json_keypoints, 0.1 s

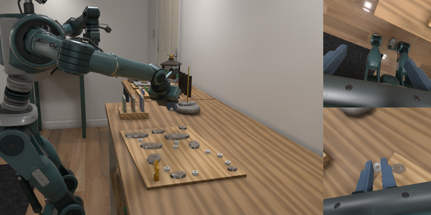R 513 -326 92, 54 45 -71, 64 -77 0, 15. L 309 170 250, 0 0 -100, 0 -100 0, 110. Base. Camera 19 -1359 387, 39 89 -25, 92 -39 2
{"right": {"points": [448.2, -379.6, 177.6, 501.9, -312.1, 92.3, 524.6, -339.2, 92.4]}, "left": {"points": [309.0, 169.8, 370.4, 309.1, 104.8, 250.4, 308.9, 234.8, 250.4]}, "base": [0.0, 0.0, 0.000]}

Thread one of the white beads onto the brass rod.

{"right": {"points": [469.8, -342.0, 210.1, 533.6, -285.4, 125.1, 545.1, -302.0, 125.1]}, "left": {"points": [309.0, 170.0, 370.3, 309.1, 104.9, 250.4, 308.9, 234.9, 250.3]}, "base": [0.0, -0.1, 0.000]}
